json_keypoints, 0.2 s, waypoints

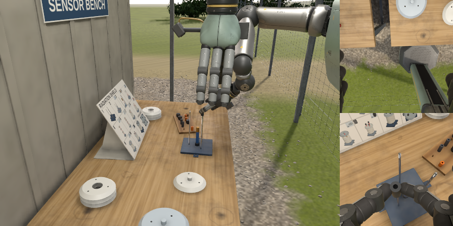R 551 -218 216, 71 -23 -67, -28 -96 2, 8, tips 0 -14 144, 23 78 145, 0 11 146, -23 78 145. L 448 353 496, 0 0 -100, 0 -100 0, 126, tips 0 76 145, 23 -74 147, 0 -74 147, -23 -74 147. Base. Camera 397 915 660, 25 -89 -38, -96 -27 0
{"right": {"points": [465.7, -191.2, 296.2, 554.8, -205.1, 215.9, 547.1, -231.5, 216.6], "thumb": [0.0, -14.1, 144.2], "index": [23.0, 77.5, 145.5], "middle": [0.0, 11.1, 145.5], "ring": [-23.0, 78.4, 144.9]}, "left": {"points": [447.8, 353.7, 616.0, 447.6, 280.1, 496.4, 447.8, 426.2, 495.7], "thumb": [0.0, 75.7, 144.9], "index": [23.0, -74.0, 146.6], "middle": [0.0, -74.0, 146.6], "ring": [-23.0, -74.0, 146.6]}, "base": [0.0, 0.0, 0.000]}

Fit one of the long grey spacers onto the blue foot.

{"right": {"points": [465.2, -190.9, 286.8, 553.3, -208.4, 206.6, 547.7, -227.6, 207.1], "thumb": [0.0, -3.5, 139.8], "index": [23.0, 77.4, 145.5], "middle": [0.0, -5.2, 138.0], "ring": [-23.0, 78.6, 145.0]}, "left": {"points": [447.8, 353.8, 616.0, 447.5, 280.2, 496.3, 447.7, 426.3, 495.7]}}
